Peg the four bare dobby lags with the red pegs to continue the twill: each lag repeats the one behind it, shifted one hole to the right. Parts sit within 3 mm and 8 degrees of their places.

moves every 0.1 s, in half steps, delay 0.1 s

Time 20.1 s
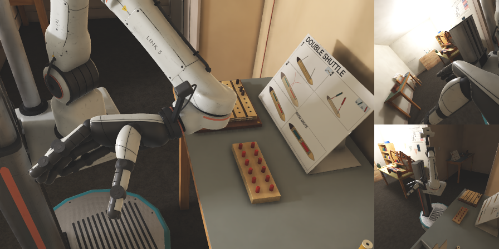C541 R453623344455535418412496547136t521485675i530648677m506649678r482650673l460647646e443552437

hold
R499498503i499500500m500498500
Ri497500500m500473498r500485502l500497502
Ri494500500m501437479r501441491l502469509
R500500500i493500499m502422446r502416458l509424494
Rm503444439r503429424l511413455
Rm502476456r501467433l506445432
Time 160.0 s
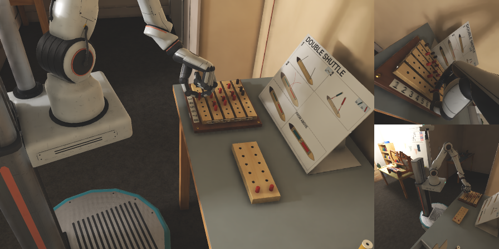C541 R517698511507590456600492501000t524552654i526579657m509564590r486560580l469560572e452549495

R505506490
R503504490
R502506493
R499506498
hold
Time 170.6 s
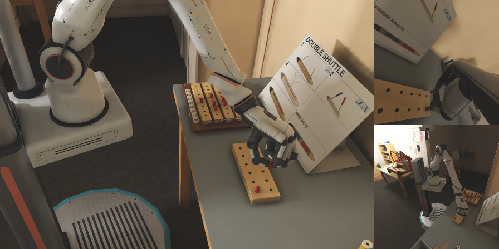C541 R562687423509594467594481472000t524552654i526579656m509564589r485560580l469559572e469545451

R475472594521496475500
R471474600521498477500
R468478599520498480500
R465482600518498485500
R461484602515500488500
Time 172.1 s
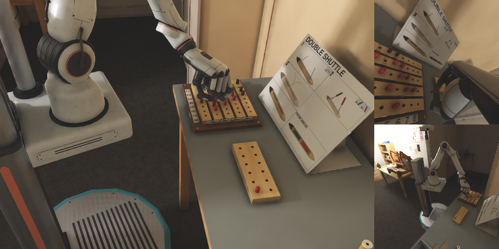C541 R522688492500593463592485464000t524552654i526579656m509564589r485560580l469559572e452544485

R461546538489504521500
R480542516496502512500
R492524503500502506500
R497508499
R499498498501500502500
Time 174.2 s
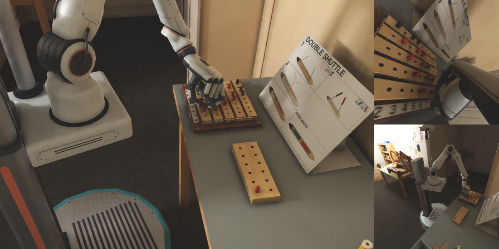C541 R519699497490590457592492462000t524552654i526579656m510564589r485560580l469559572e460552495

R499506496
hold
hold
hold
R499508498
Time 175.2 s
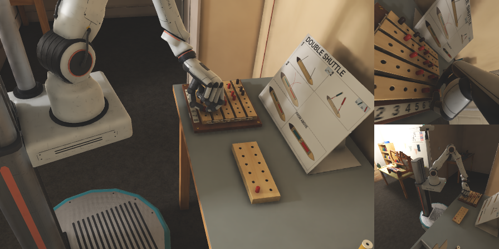C541 R519703496490590457592492462000t524552654i526579656m510564589r485560580l469559572e461554497

Rt502508497i501492497
Rt501503499i501497499
Rt499500500i500501500r500499500
Rt500499500i500501500
Rt500498500i500502500
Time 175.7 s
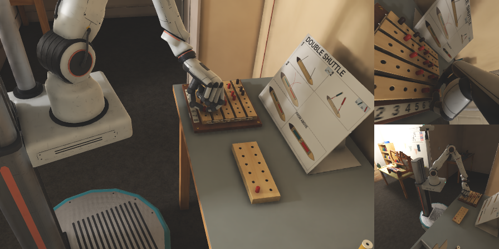C541 R519703496490590457592492462000t524551654i526581656m510564589r486560580l469560572e461554497

R499500498t500498500i500502500
Rt500494501i499507500m500499503r500500502l500499502
Rt501493501i499508500m500499508r500499505
Rt501493501i499506500m500497511l501497507
Rt501494501i499502500m499498510r500498509l501499504
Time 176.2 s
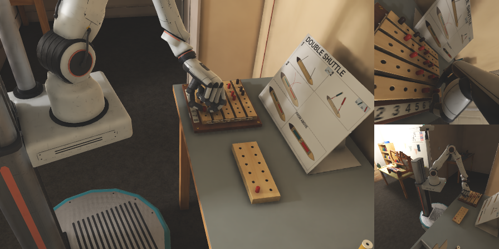C541 R519703496490590457592492462009t524545654i525589656m510562596r486559584l469558575e461554497

Rt501495501m499500508l501498507
Rt501496502r500499507l501499506
Rm500501503r500500503l501498504
Ri500499500r500500503l501500502
Rt501498502m500500502l501500501
R497500499
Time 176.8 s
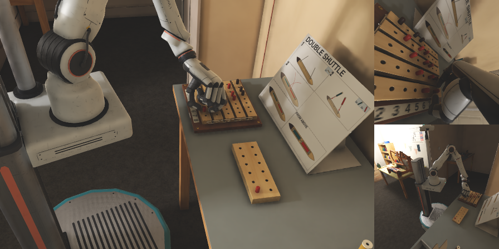C541 R520702496490590457592492462011t524543654i525589656m509561605r486557594l470556584e461554496

R497490499i500499500l500500501
R499480498t501499502
R499470498t500501500
R504462494502500499500t499503499
R521452482506498493500t499503499
R540446468510494486500
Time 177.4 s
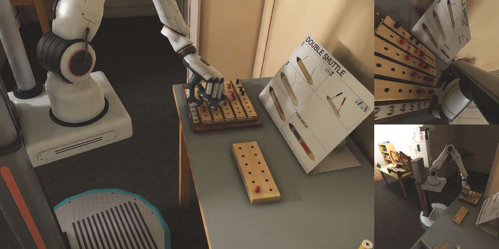C541 R521695496491590458592492463011t524543655i525589656m509561605r486557594l470556585e457549490

R558444455516492479500
R568448447519490476500
R575452443520490473500
R575458443519490472500
R575460443519490472500
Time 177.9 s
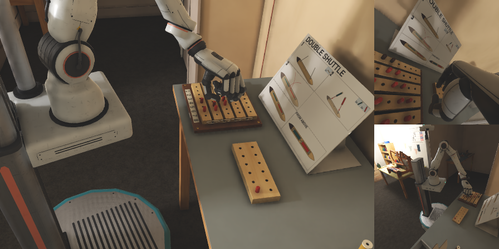C541 R539682484512596473592479468009t524544655i525589656m509561605r486557594l470556585e452540473

R572462440517490472500
R569464432514490476500
R564470425513490478500
R554478414509492484500
R539486405503496490500
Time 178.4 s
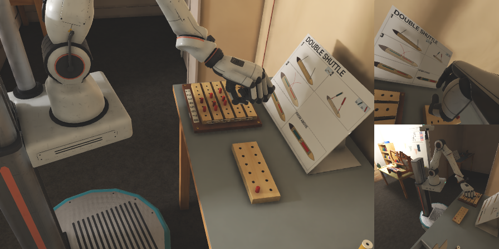C541 R559673467532594490590466473009t524544655i525589656m509561605r486557594l470556585e453538461

R523496400496498500500
R508508399489500506500
R493518400483502513500
R480524405481504518500
R472528408477504523500
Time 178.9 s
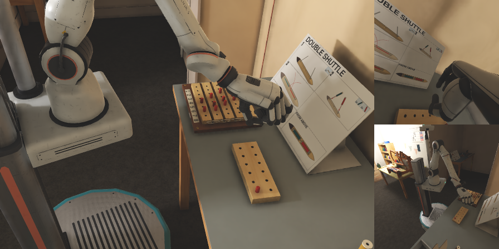C541 R562675440527595483592470477009t524544655i525589656m509561605r486557594l470556585e455538453

R470530413475504524500
R468534414475506524500
R467540416477506523500
R469546422477506523500
R473550433480504520500
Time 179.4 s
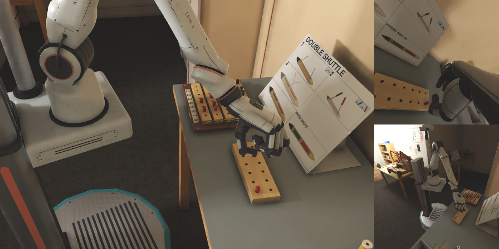C541 R553684415505592462596486477009t524544655i525589656m509561605r486557594l470556585e463542448

R484546457486502514500
R490540478492502507500
R496522495
hold
hold
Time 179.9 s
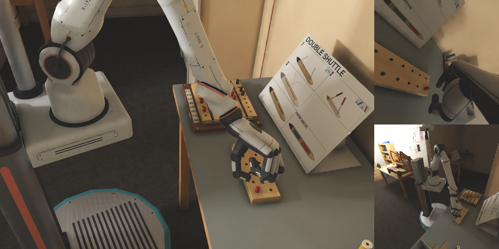C541 R550694406496589455597493477009t524544655i525589656m509561605r486557594l470556585e470546446

hold
hold
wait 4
R506512500
R515526499
R516534498
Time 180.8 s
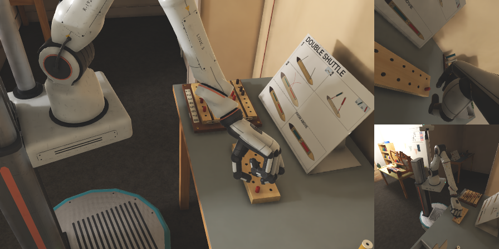C541 R552697406496589455597493476009t524544655i525589656m509561605r486557594l470556585e473549446

R512534498
R506528498
R502518499
R498512501
R496512501
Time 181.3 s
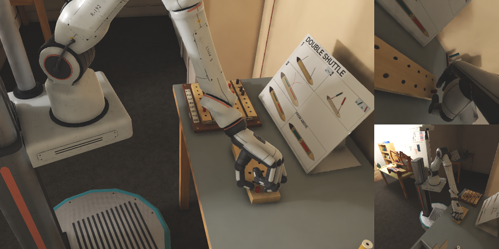C541 R554703406496589455597493476009t524544655i525589656m509561605r486557594l470556585e479553445

hold
hold
hold
Rt500504500i500495500
hold
hold
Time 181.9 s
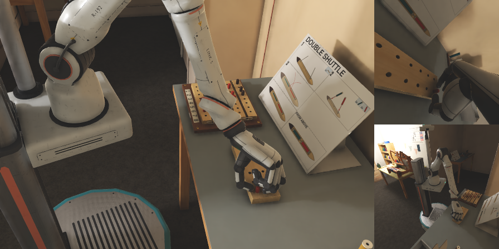C541 R554704406496589455597492476005t524547655i525586657m509561605r486557594l470556585e480554444

Rt500503500i500495500
Ri500495500
Rt500503500i501495500
Rt500504500i501494500
Rt500500499i500499499
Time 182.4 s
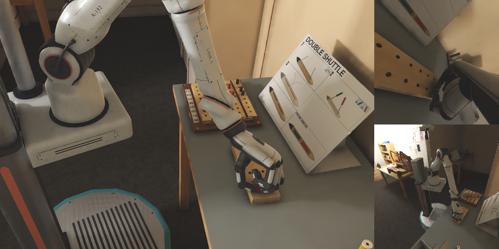C541 R554704406496589455597492476000t524550655i526581658m509561605r486557594l470556585e480554444

Rt501504497i501496497m500501498r500500498l500500499
Rt502508495i502492494m500500495r500500496l501500496
Rt502511494i502489494r500500496l501501496
Rt501510495m500500495r500500496l501501496
Rt501511496m500500495r500500496l501501496
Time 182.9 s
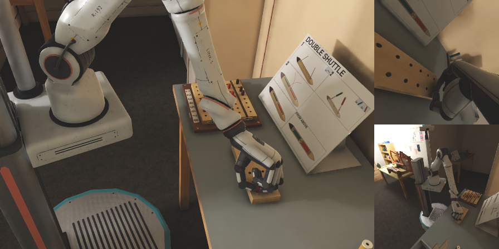C541 R554704406496589455597492476000t524552653i526579655m509562600r486557590l470556580e480554444

Rr500500496
R498494501m500500496r500501496l500501497
R498484501t502510496m500500496r500501496l500501497
R500472500
R500460500m500500496r500501496l500501497
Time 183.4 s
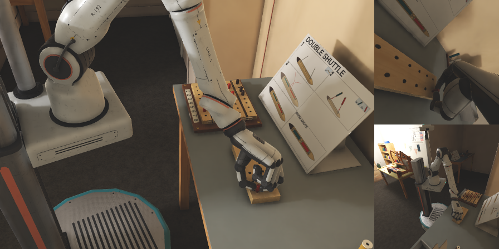C541 R554701406496589454597492476000t524552654i526579656m509562593r486558583l470558575e478552445

R498454501
R498452501m500501497r499501497l500501498
R498464501
R500482500m500502498r499502499l500501499
hold
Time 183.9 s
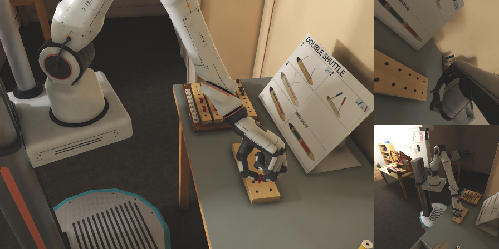C541 R554692406496589455597492477000t524552654i526579656m509563589r486559580l469559573e470547446

hold
hold
R503490520504498494500
R510484543510496488500
R514476567515494482500
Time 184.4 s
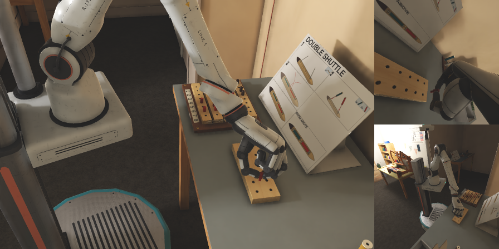C541 R555690410501591458597489478000t524552654i526579656m509564589r485560580l469560572e469545447

R517474581520492480500
R516472590521492477500
R514472595521492477500
R509474601520492480500
R506476602518492480500
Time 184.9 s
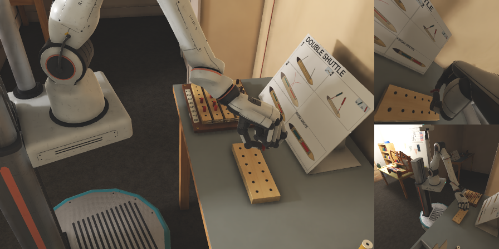C541 R560683439523594477594472482000t524552654i526579656m509564589r485560580l469560572e462542453

R497480603517494483500
R490482606516494486500
R476488603510496492500
R465492600
R448500591498500505500
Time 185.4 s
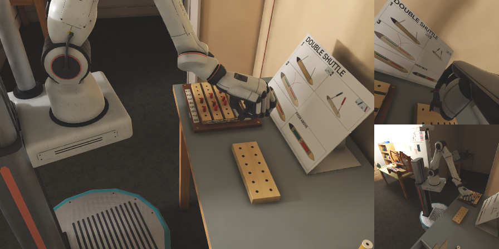C541 R556679465532594485592466482000t524552654i526579656m509564589r485560580l469560572e457540462

R433508584492504512500
R423516569484506521500
R416522556479506525500
R410526552478508527500
R410530550479510529500
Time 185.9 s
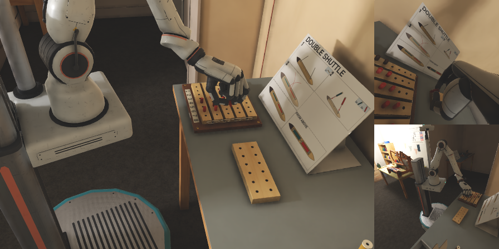C541 R535684482517594470595477480000t524552654i526579656m509564589r485560580l469560572e451540474

R415538548479508529500
R423546541481508528500
R446548528487506522500
R473540512494502513500
R490526502
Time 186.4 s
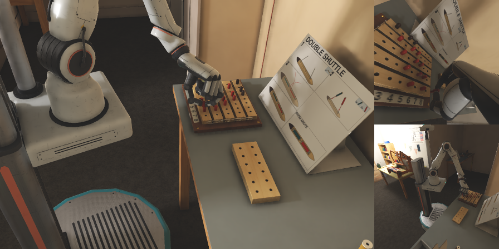C541 R517695491498590456597491477000t524552654i526579656m509564589r485560580l469560572e454546488

hold
hold
hold
hold
hold
hold
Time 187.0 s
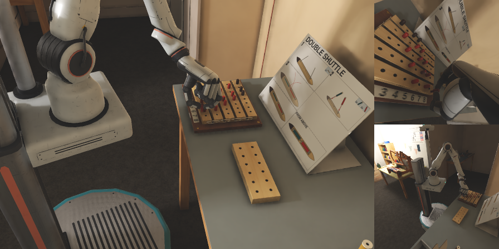C541 R517696491497590456597492477000t524552654i526579656m509564589r485560580l469560572e455546489

R499498496
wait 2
R499500498
hold
R509506501
R520512503
R519512499
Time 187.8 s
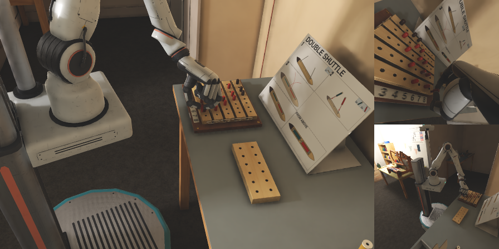C541 R518697491497590456597492477000t524552654i526579656m509564589r485560580l469560572e456548490

R510508492
R502506489
R500506489
R500506494
R501506497
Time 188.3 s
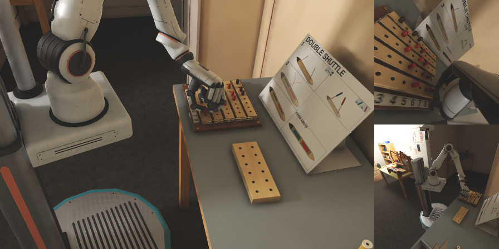C541 R521700490497590456597492477000t524552654i526579656m509564589r485560580l469560572e459549490

hold
hold
hold
R497510499
R497518499
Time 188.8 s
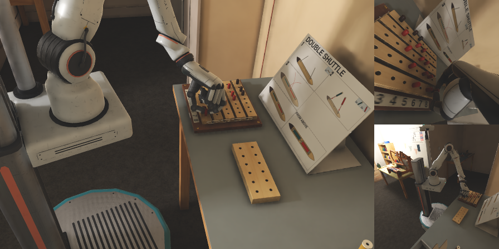C541 R521701490497590456597492477000t524552654i526579656m509564589r485560580l469560572e460550491

R499514498
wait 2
Rt502505498i501495498
Rt499500500i500499500
Rt500499500i500501500
Rt500498500i500502500
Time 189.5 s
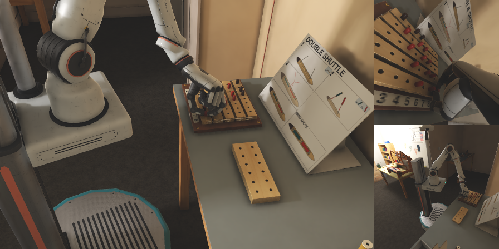C541 R521703490497590456597492477000t523551654i526580656m509564589r485560580l469560572e460551492

Rt501498500i500502500
Rt501497500i500503500
Rt501494501i499507501m500498506r500499502l501497503
Rt501493501i499509501m500497510r500497509l500498504
Rt501493502i498508501m500497511l501497508
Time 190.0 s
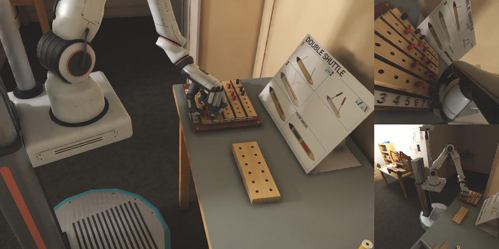C541 R521703490497590456597492477006t524547653i525587656m509562594r486559583l469557575e461551492

Rt501494502i499505501m500500509r500499505l501499505
Rt501494502i499501500m500501507r500500503
Rt501495503i500498500m500500503r500500503l500500502
Ri500497500m500500503l500500502
Rr500500503l500500502
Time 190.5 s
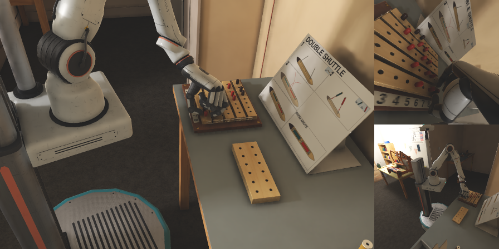C541 R521703490497590456597492477011t524543654i525590657m509561604r486557591l469556581e460551492

Rr500500503l501500502
R497498497t501496503l501500502
R497488497
R497478499t501497503l501499502
R499470498t500502500
R499456498t500505498
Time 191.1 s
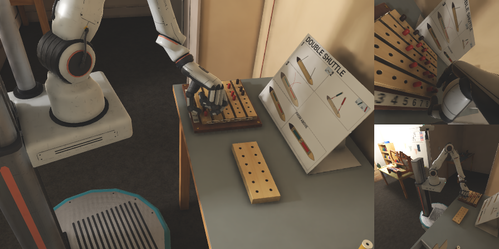C541 R521699490497590456597492477014t525540657i525589657m509561605r486557594l470556584e458548489

R499440498
R499422498
R499410498
R499408498
R500410500
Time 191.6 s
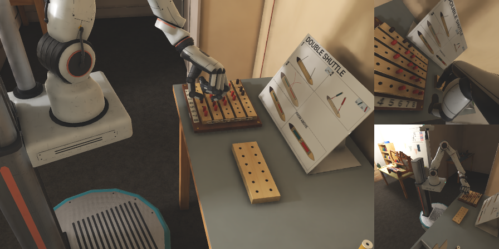C541 R521680490497590457597492477009t525545655i525589657m509561605r486557594l470555585e445538476

R499426498
R501446497
R501470497
R500488500
hold
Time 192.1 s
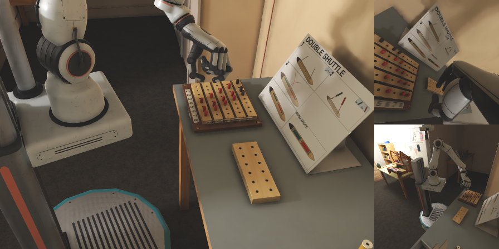C541 R521666490497590456597492477009t525545655i525589657m509561605r486557594l470555585e438535469

hold
hold
hold
hold
hold
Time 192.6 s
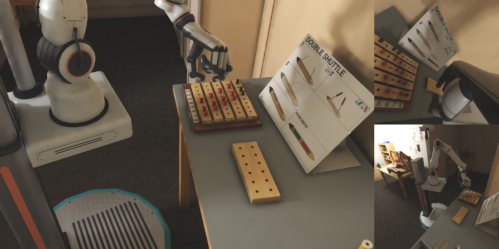C541 R521666490497590456597492477009t525545655i525589657m509561605r486557594l470555585e438535469

hold
hold
hold
hold
hold
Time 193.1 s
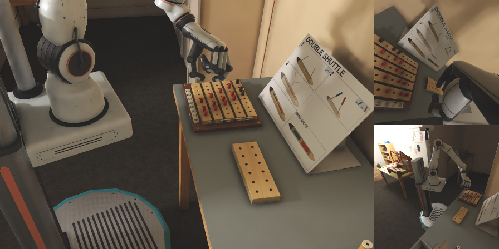C541 R521666490497590456597492477009t525545655i525589657m509561605r486557594l470555585e438535469

done
